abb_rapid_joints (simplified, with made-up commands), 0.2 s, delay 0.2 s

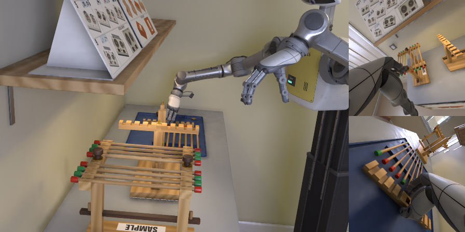R joints 0 66 -7 80 106 -60 -99, 485 -614 23, 29 -9 -95, 31 95 0, 33, tips 15 26 134, 25 75 135, 6 75 135, -11 76 132. L joints 23 86 7 130 79 -89 46, 519 429 461, 0 0 -100, -100 0 0, 104, tips 9 10 133, 25 -112 135, 6 -113 135, -11 -113 131. Torso joints 891. Base. Camera 1093 1421 755, -28 -91 -31, -96 28 6
T_ROB_R: MoveAbsJ [-0.2,65.7,-7.3,79.6,105.9,-59.8,-98.8], v10, fine, tool0;
T_ROB_R: g_MoveTo 33.1;
T_ROB_R: Set_thumb [14.5,25.9,134.0];
T_ROB_R: Set_index [24.6,75.4,135.3];
T_ROB_R: Set_middle [6.3,75.1,135.1];
T_ROB_R: Set_ring [-11.3,75.6,131.6];
T_ROB_L: MoveAbsJ [22.6,85.6,7.4,130.1,79.4,-88.6,45.6], v10, fine, tool0;
T_ROB_L: g_MoveTo 103.7;
T_ROB_L: Set_thumb [8.8,9.9,133.1];
T_ROB_L: Set_index [24.9,-112.5,134.8];
T_ROB_L: Set_middle [6.5,-112.6,135.3];
T_ROB_L: Set_ring [-11.4,-113.3,131.3];
Set_torso [891.3];
Set_base [0.0,0.0,0.0];

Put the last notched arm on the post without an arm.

T_ROB_R: MoveAbsJ [-0.4,65.8,-7.3,79.6,105.7,-59.5,-99.0], v10, fine, tool0;
T_ROB_R: g_MoveTo 29.2;
T_ROB_R: Set_thumb [15.6,32.9,134.0];
T_ROB_R: Set_index [24.7,76.2,135.4];
T_ROB_R: Set_middle [6.3,70.7,135.7];
T_ROB_R: Set_ring [-11.3,76.1,131.6];
T_ROB_L: MoveAbsJ [22.7,85.6,7.4,130.2,79.4,-88.6,45.6], v10, fine, tool0;
Set_base [-0.1,-0.1,0.0];
